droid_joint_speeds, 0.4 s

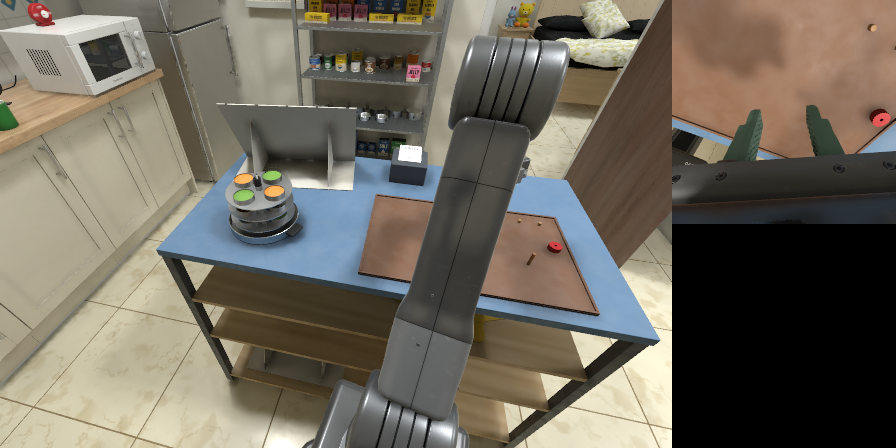R joints 2 43 63 -5 80 -44, 627 -102 136, -10 -8 -99, 68 -73 -1, 44. Torso joints 406. Base. Camera -90 31 616, 70 28 -66, 37 -93 0

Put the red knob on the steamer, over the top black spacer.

[0.38, 0.21, -0.21, 0.05, -0.16, -1.03, 0.60, 0.000, 0.000, 0.000, 0.000]
